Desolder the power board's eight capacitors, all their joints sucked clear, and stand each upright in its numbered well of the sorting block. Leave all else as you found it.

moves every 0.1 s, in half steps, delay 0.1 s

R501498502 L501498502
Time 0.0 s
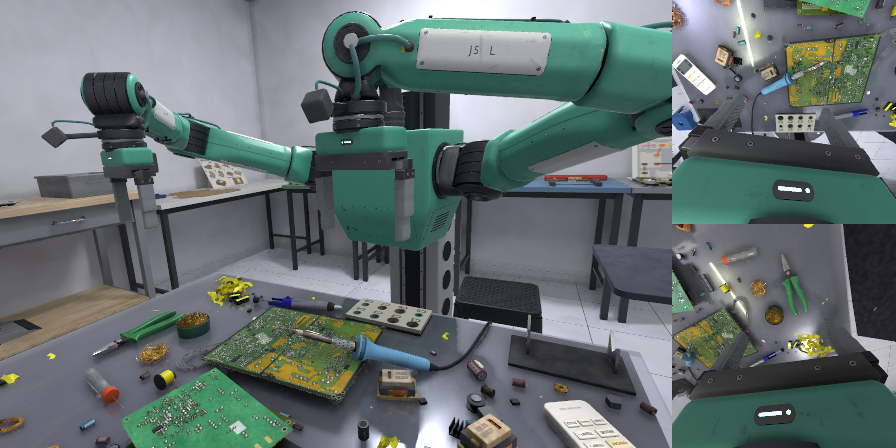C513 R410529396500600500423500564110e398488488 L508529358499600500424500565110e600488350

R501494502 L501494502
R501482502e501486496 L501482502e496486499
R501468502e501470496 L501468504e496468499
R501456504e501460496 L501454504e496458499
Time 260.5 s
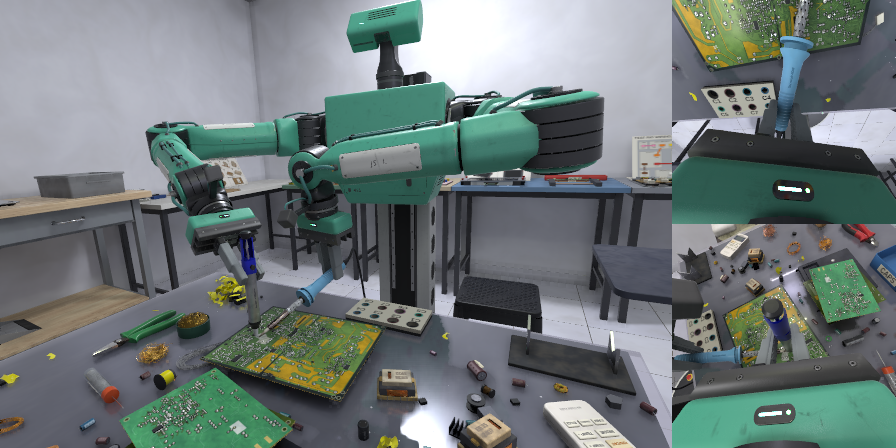C513 R465550374554564445429499430020e388492482 L495562408511599511430500571020e576500370

hold
L504498501
hold
hold
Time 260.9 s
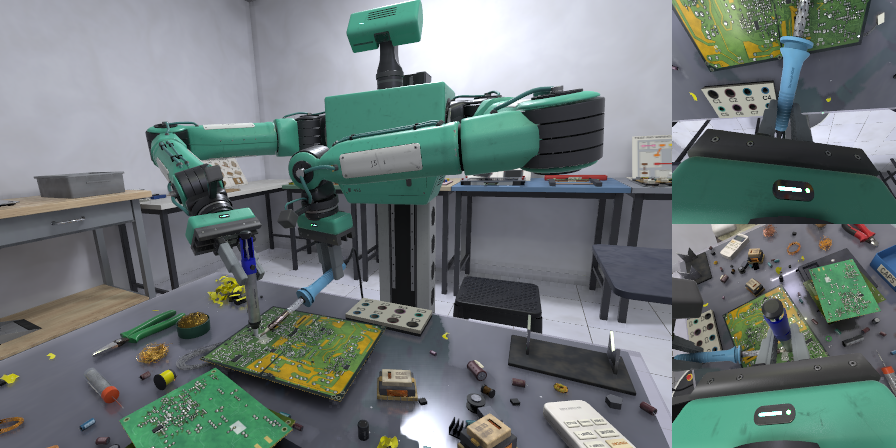C513 R465550374554564445429499430020e388492482 L495563408511599511430500571020e576500370

hold
hold
hold
L501502502
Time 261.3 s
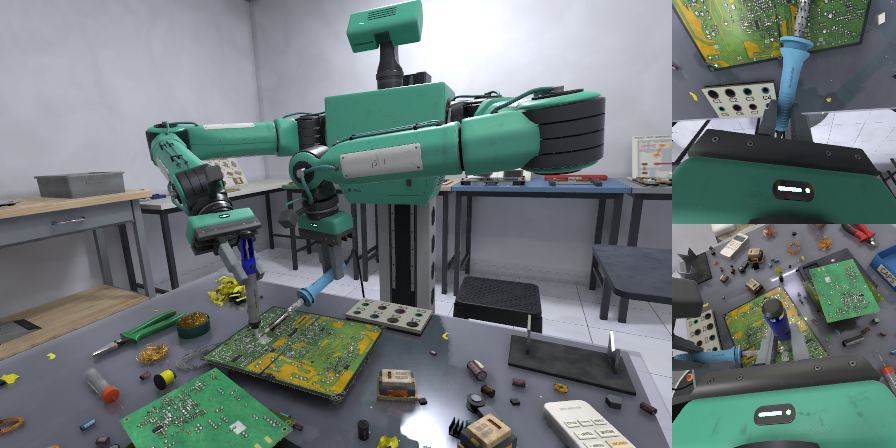C513 R465550374554564445429499430020e388492482 L495563408511599511430500571020e576500370

L499506503
L501506504
L503504503
L503502501
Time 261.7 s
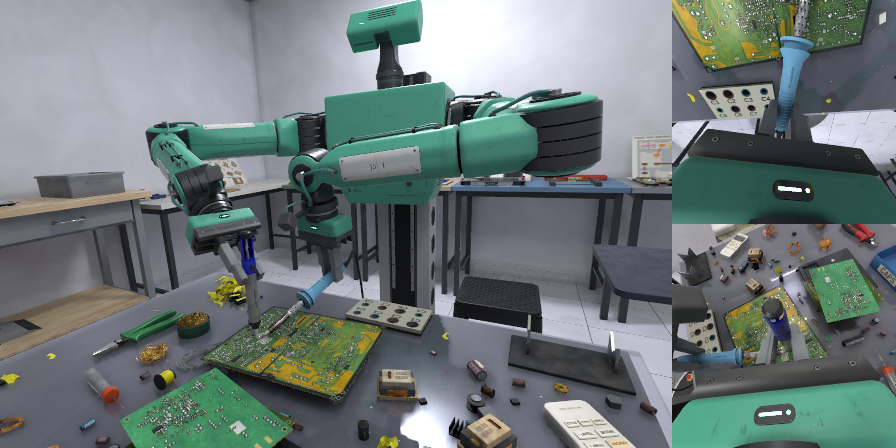C513 R465550374554564445429499430020e388492482 L495564409510599511430500571020e576501370

hold
hold
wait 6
L503498501501500497500
hold
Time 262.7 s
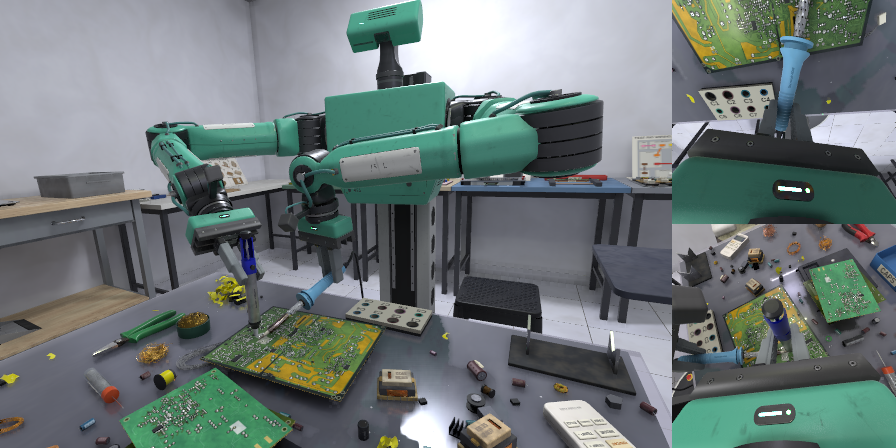C513 R465550374554564445429499430020e388492482 L495564409511599511430500571020e576501370

hold
hold
hold
hold
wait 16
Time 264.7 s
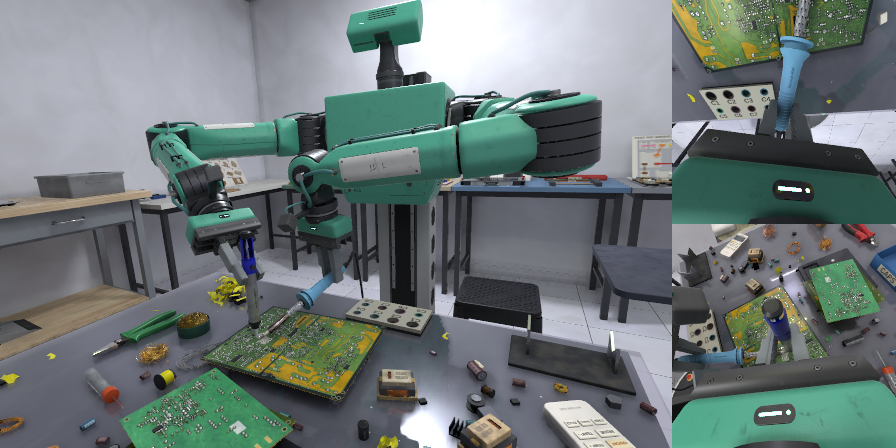C513 R465550374554564445429499430020e388492482 L495564409511599511430500571020e576501370

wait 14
L504494499
L514476485
R503498503 L522456467
R508504506 L510446450
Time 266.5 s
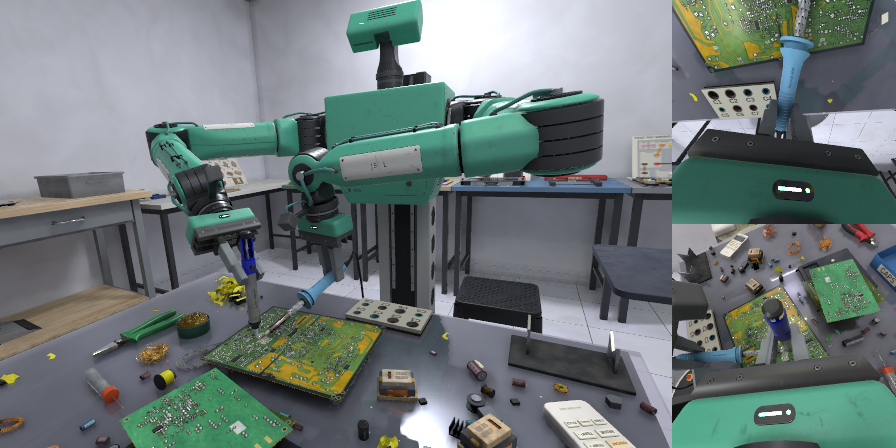C513 R465550374554564445429499430020e388492482 L497561406511599511430500571020e579498369

R511510509 L494444441
R507510508 L476444436
R501508504 L465444436
L461450448e470472504
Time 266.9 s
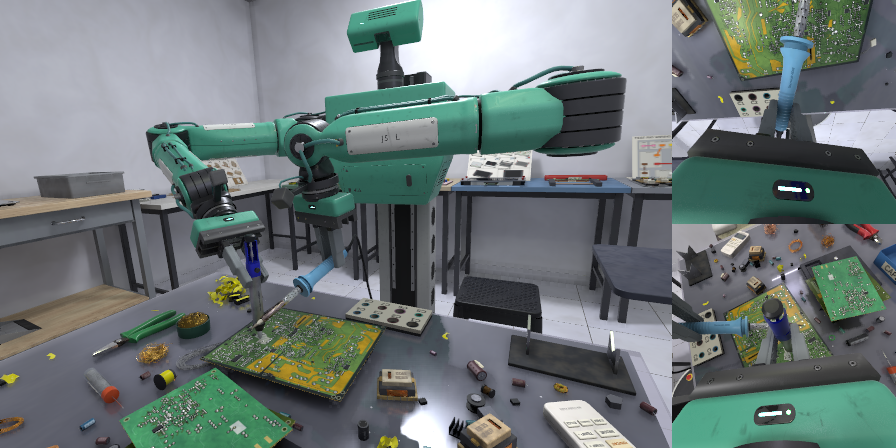C513 R466552375554564445429499430020e388493482 L494549393511599511430500571020e579492369

R503500501 L458460459e462476507
L465476472e467484507
L472492486
L478498503
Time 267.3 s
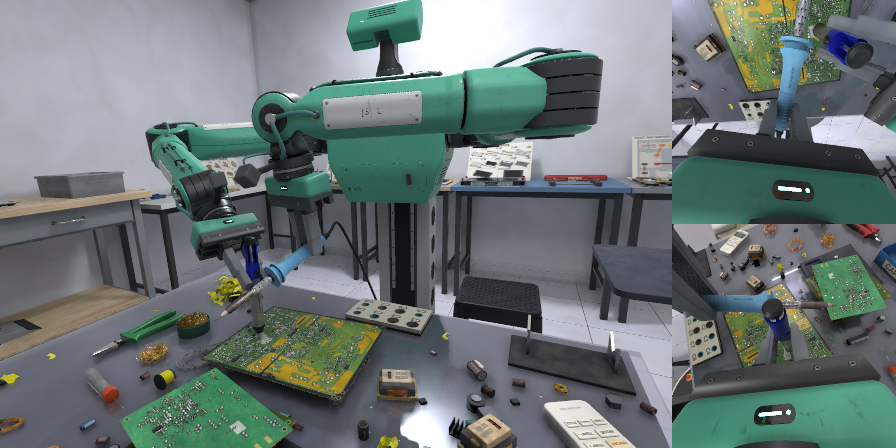C513 R466552375554564445429499430020e388493482 L486542384511599511430500571020e572488370

L482496515
L490498514
hold
hold
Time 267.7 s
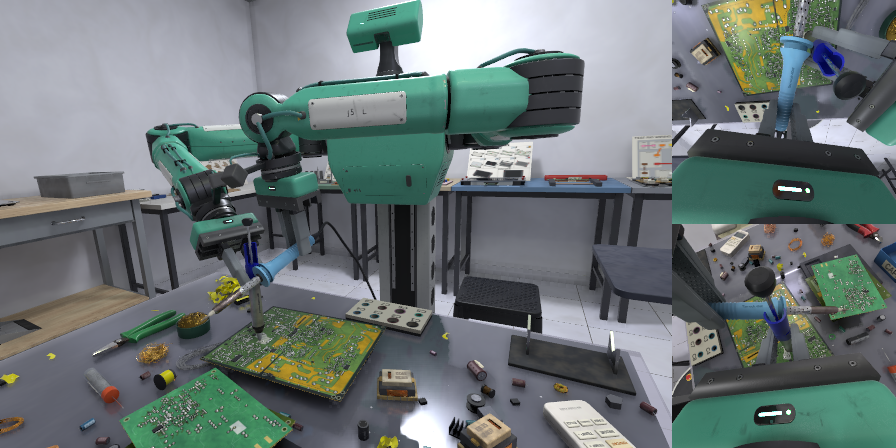C513 R466552375554564445429499430020e387493482 L482542386512599511429501570020e569488371

hold
L501498504501502502500
L502492499
R506496500 L504472488
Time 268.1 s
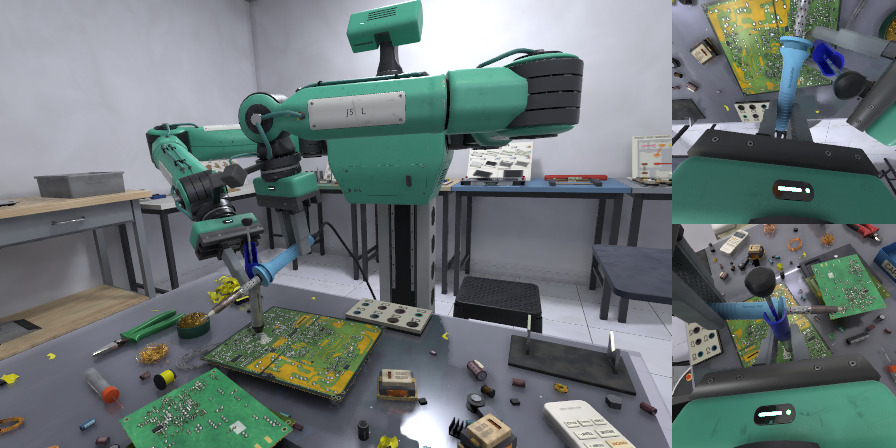C513 R466552375554564445429499430020e387493482 L482542386512599510429501570020e569488371

R504492501e505492490 L502450474
R504488499e501490496 L494438464
R499486498 L482432460
R497488497 L463426454
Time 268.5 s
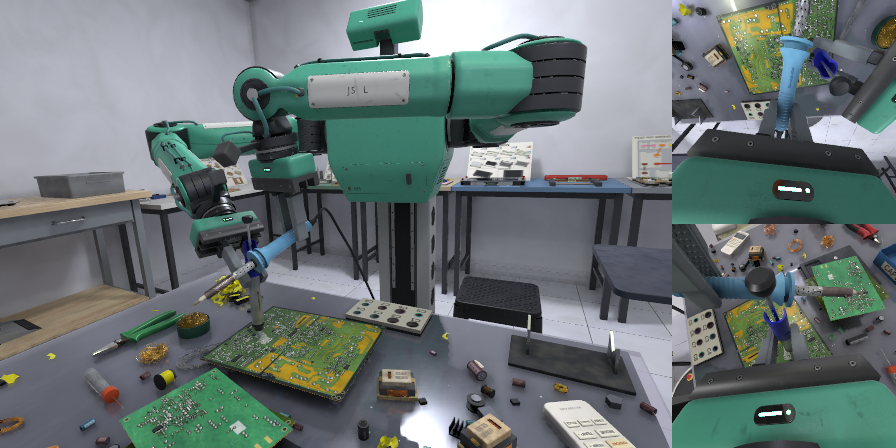C513 R466551375554564445429499430020e388491481 L481532380511599511430500571020e567483372

R495484493 L448426454e438460523
L443450475e433468527
R503496501 L445476494
R503498503 L467512503
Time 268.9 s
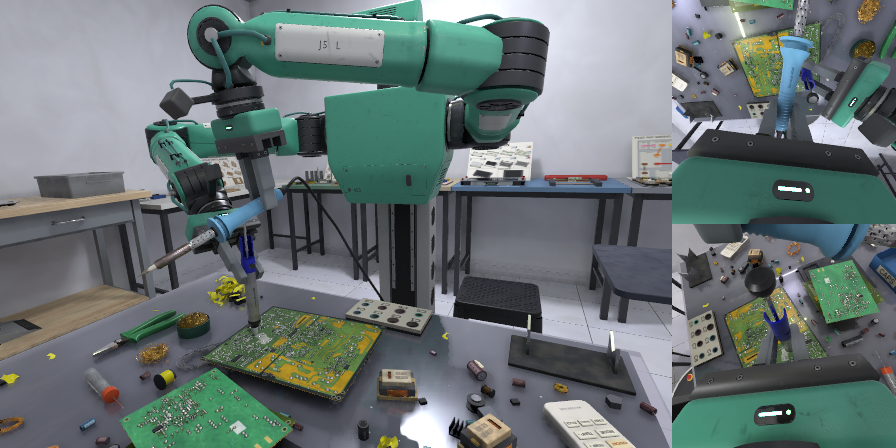C513 R465549374554564445429499430020e388490481 L469519372511599511430500571020e554476377

L491534503
L503546503
L503548503
L501548504
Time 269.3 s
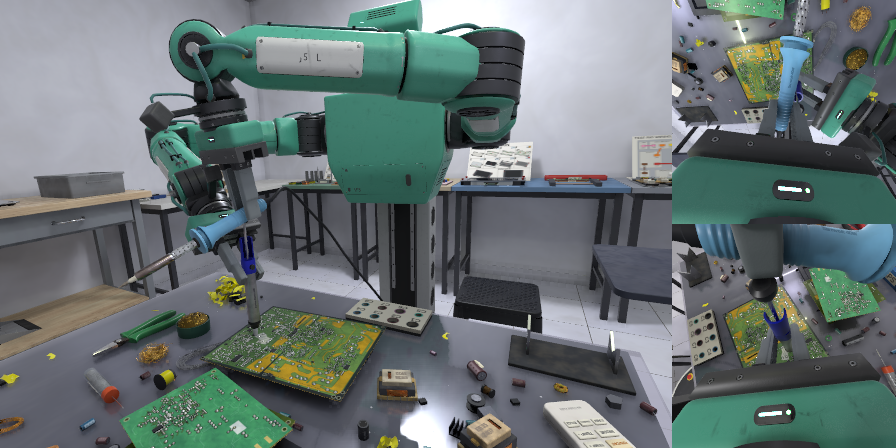C513 R465550374554564445429499430020e388491481 L467526372511599511430500571020e553481377

L501542504
L503528503
hold
hold
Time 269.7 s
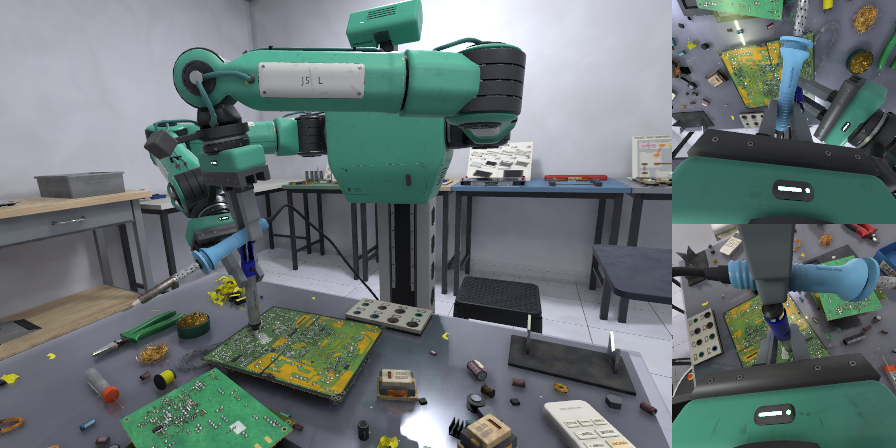C513 R465551374554565446429500430020e388491481 L466531372511599511430499571020e553483376

hold
hold
hold
hold
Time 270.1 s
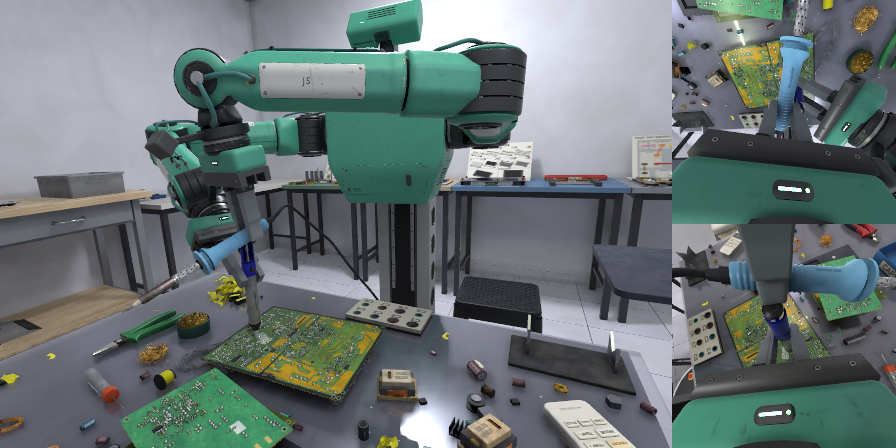C513 R465551374554564446429500430020e388491481 L466531372510599511430499571020e553483376

hold
hold
hold
hold
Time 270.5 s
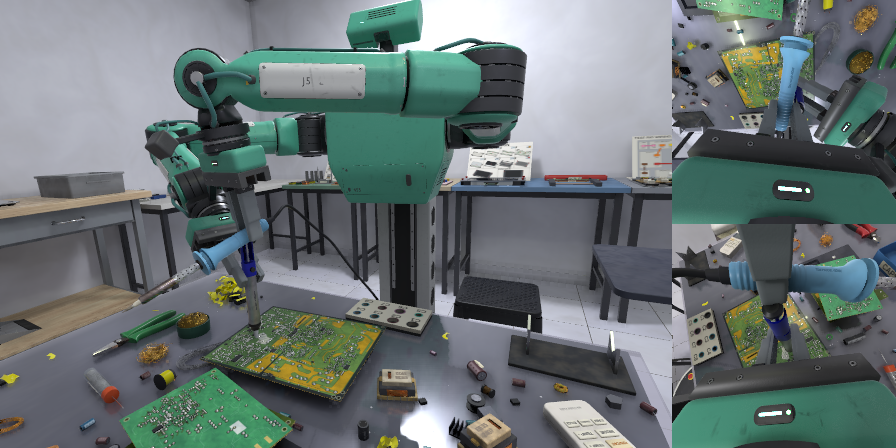C513 R465551374554564445429500430020e388491481 L466531372510599511430499571020e553483376

hold
hold
hold
L505496502
L507482502501500497500
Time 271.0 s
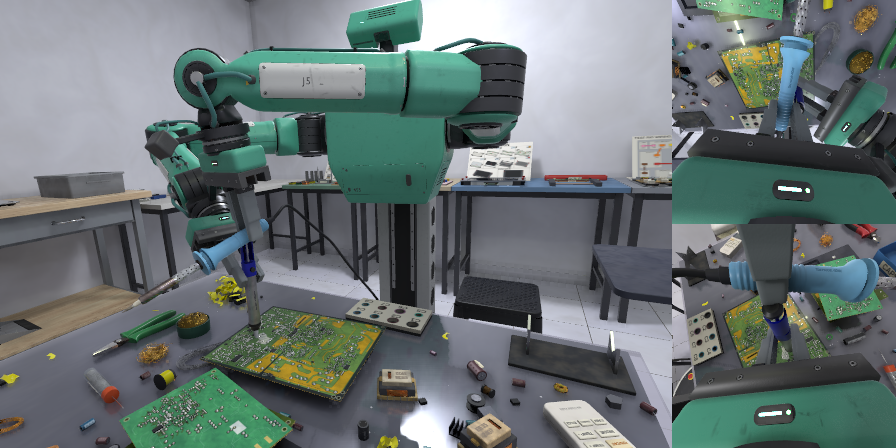C513 R465551374554564445429500430020e388491481 L466531372510599511430499571020e554483376

L515476499e504486501
L525476498e513484495
L538482493
R504498501 L547490496
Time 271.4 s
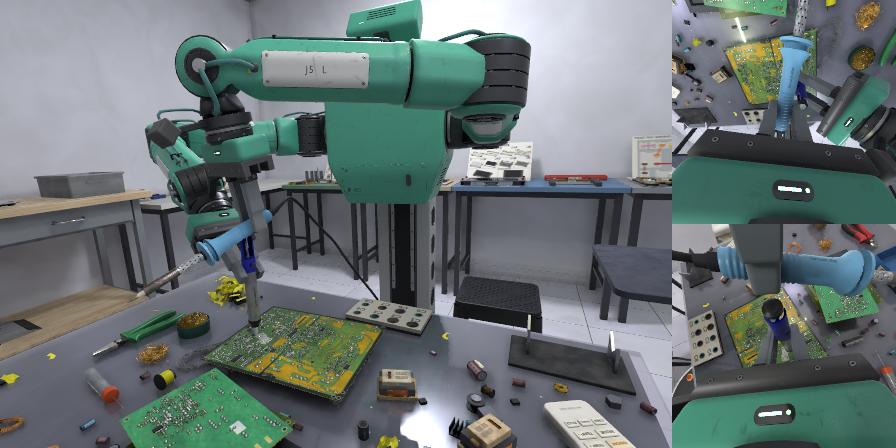C513 R465549374554564445429499430020e388491481 L470527372512599511430500571020e558480375

L555498513
R504498501 L559508530
R504498501 L559516543
R506498500 L557524548e552510486
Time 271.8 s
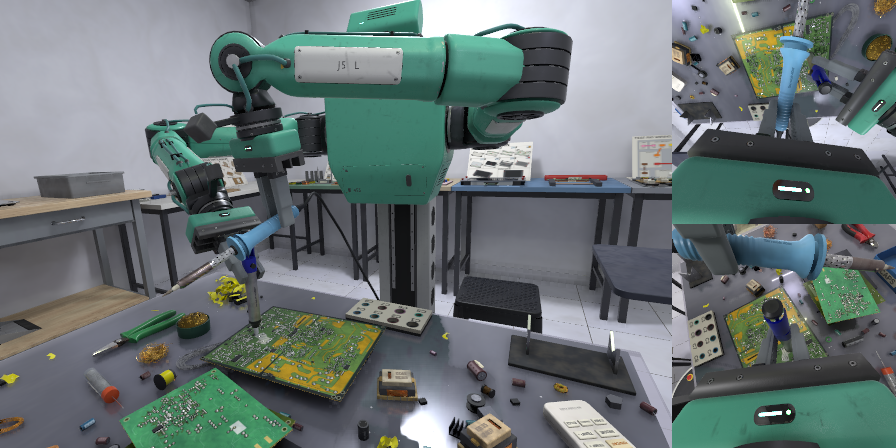C513 R465549374554564445429499430020e388491481 L482528375511599511430500571020e570482371

L554536551e545516489
R504498501 L551548554
R506500500 L544558559
L536562562
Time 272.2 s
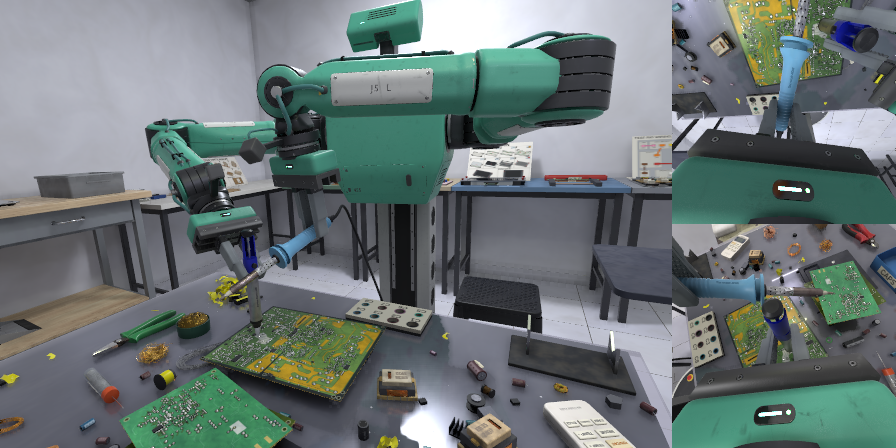C513 R466549374554564445429499430020e388490480 L492538387512599511430500571020e579487369

R504500501 L530566564
L524566564
L518558557
R503498501 L510550547e494528502
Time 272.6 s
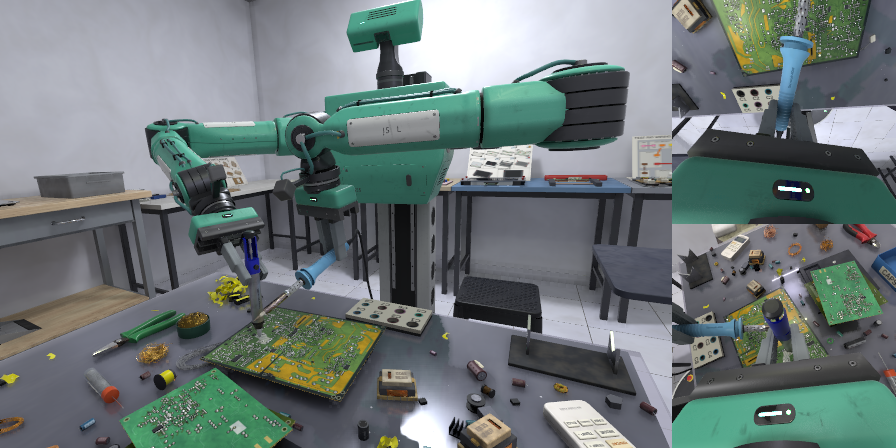C513 R467549373554564445429499430020e388490480 L498553400512599511430500571020e581496369

L502538535e486516503
L496530527
R503498501 L495520516
L494512508
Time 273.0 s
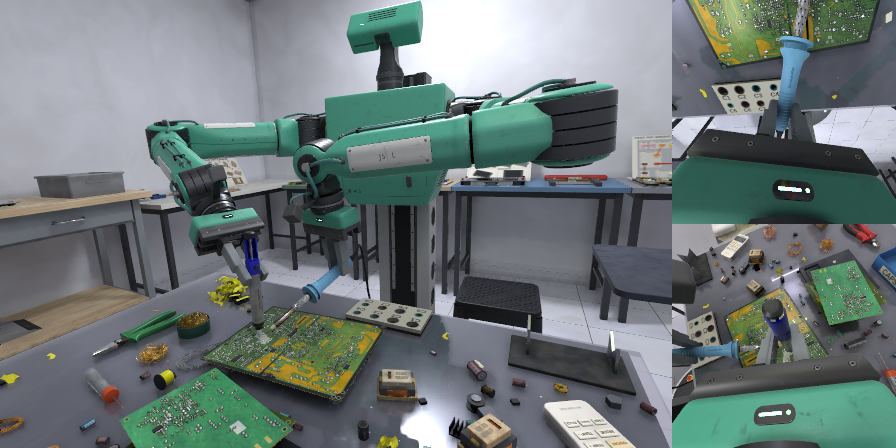C513 R467549373554564445429499430020e388491480 L498561407512599512430500571020e578499369

L497506503
hold
hold
hold
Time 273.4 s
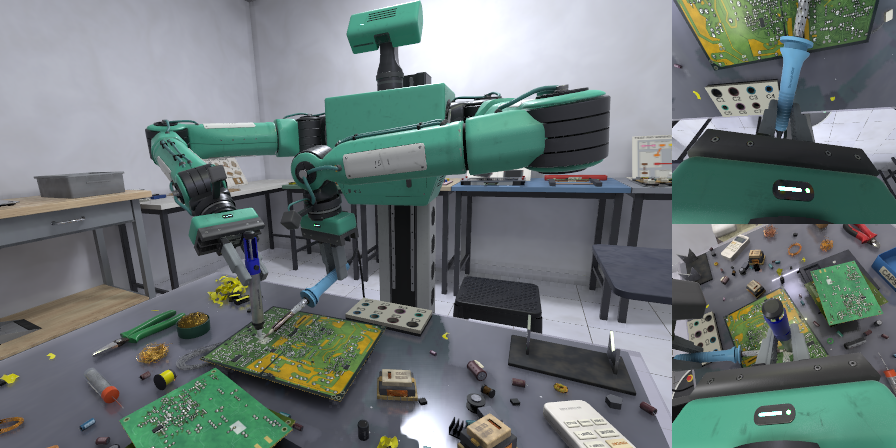C513 R467550373554564445429499430020e388491480 L497563408512599512430500571020e578500370

hold
hold
L501502502
L499504503
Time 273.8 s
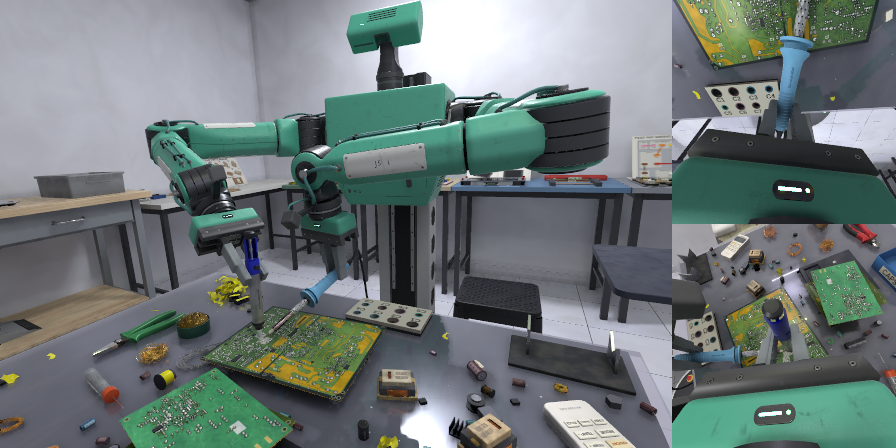C513 R467550373554564445429499430020e388491480 L497563408512599512430500571020e577500370

L499506503
L501504504
L503502503
hold
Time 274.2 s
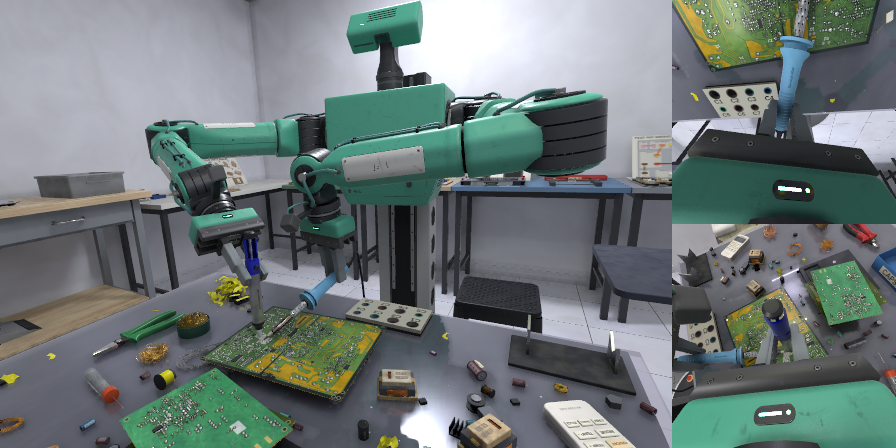C513 R467550373554564445429499430020e388491480 L497564408511599511430500571020e577501370

hold
hold
hold
hold
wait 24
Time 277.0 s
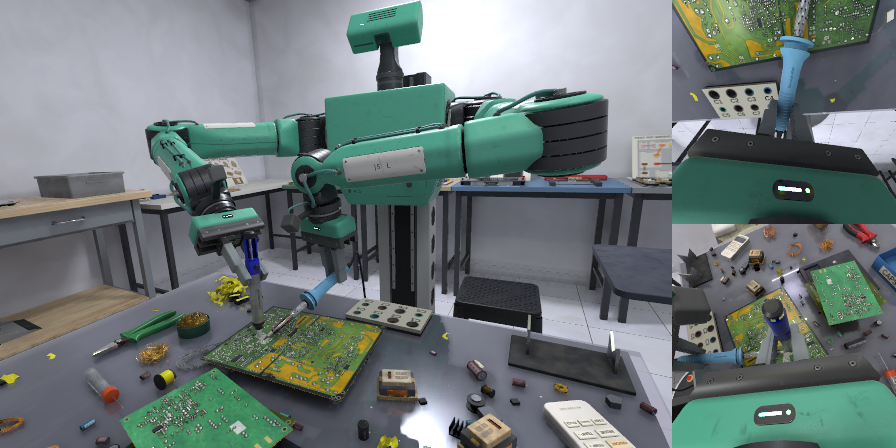C513 R467550373554564445429499430020e388491480 L497564408511599511430500571020e577501370

hold
hold
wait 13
L504494499
L513476483
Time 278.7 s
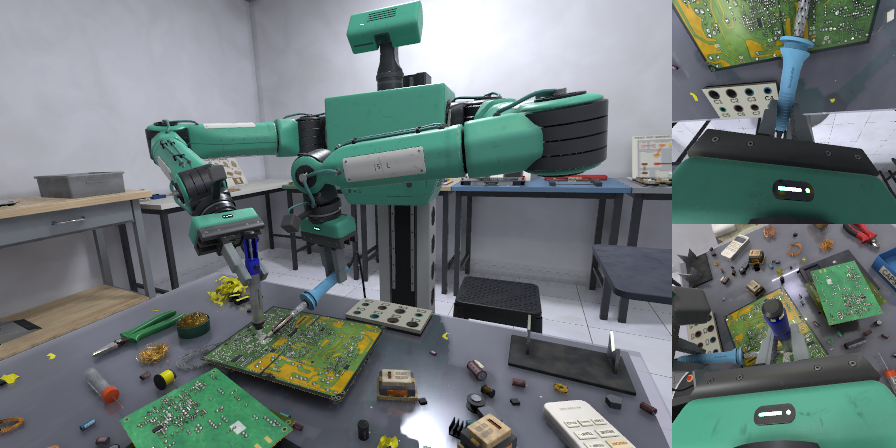C513 R467550373554564445429499430020e388491480 L497564408512599511430500571020e577500370

L522456465
R508504506 L512444449
R511510509 L492442441
R507510508 L476446436
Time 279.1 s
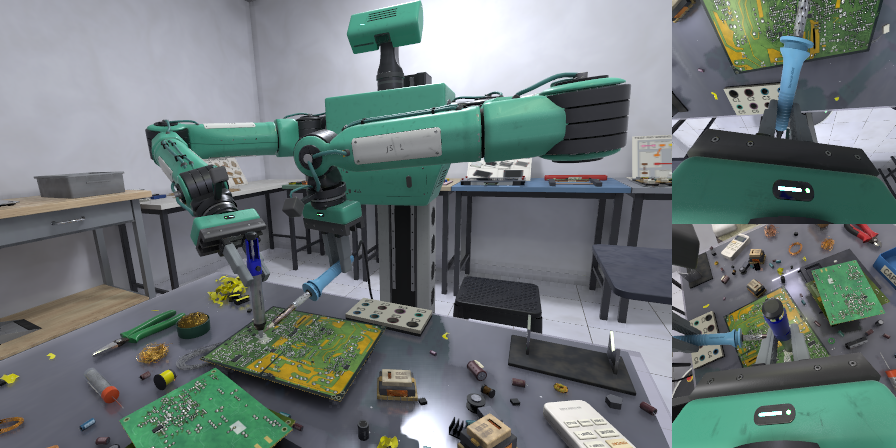C513 R468551374554564445429499430020e388491480 L498553398512599512430500571020e582495369

R503508503 L466446438
L460452446e466470505
R503502501 L458458457
L466476474
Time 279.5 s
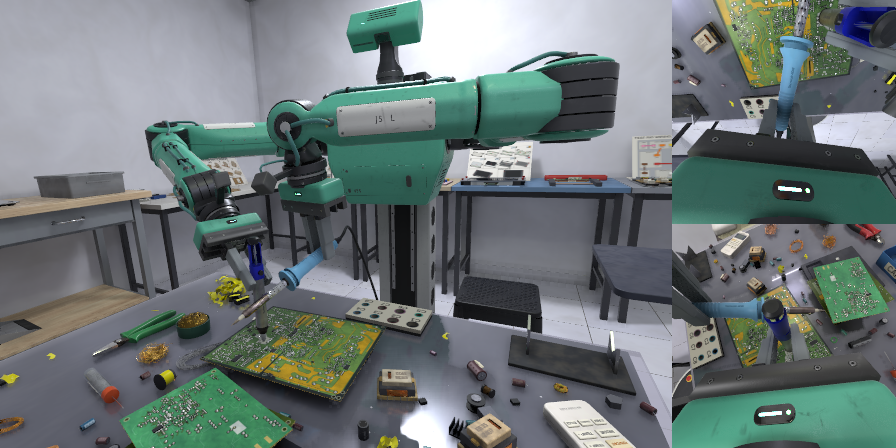C513 R468552374554564445429499430020e388491479 L490543385512599512430500571020e576489369

L473492488
L478498503
L482498515
L491498511
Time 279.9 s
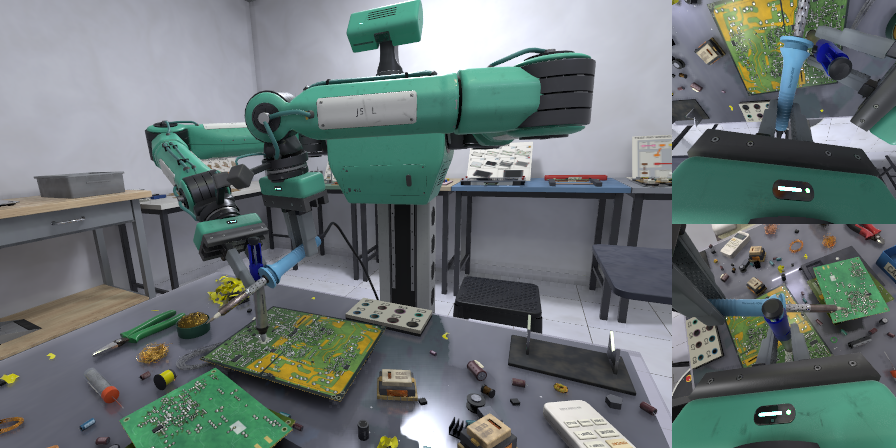C513 R468552374554564445429499430020e388492480 L484542385512599511429500571020e571488370

hold
L499498504
hold
hold
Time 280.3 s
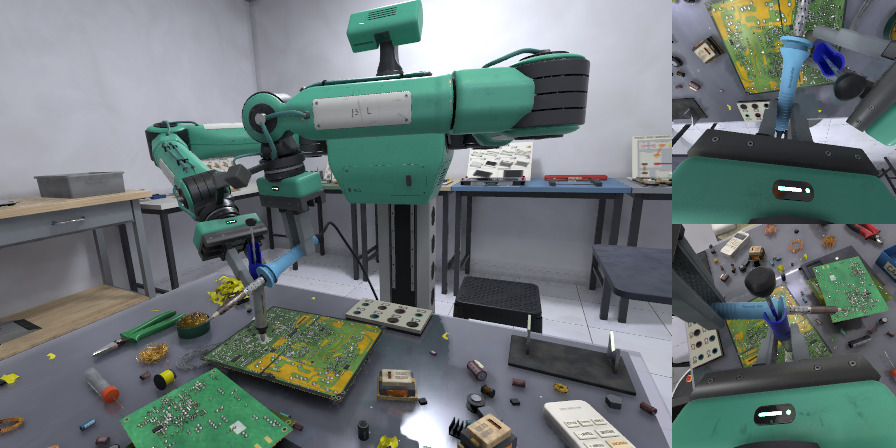C513 R468552374554564445429499430020e388492480 L484542385512599511429501570020e570488371

R504498501 L503496501
R504494501 L512496492
R504488501 L523492480
R501482496 L529488475
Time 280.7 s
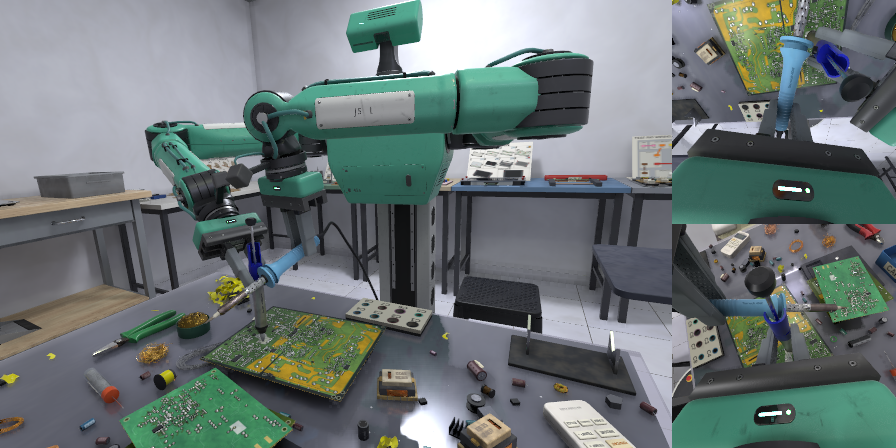C513 R468551374554564445429499430020e388491480 L486542383512599512430500571020e573488370

R497480492 L529486475
R496486495 L518490485
hold
hold
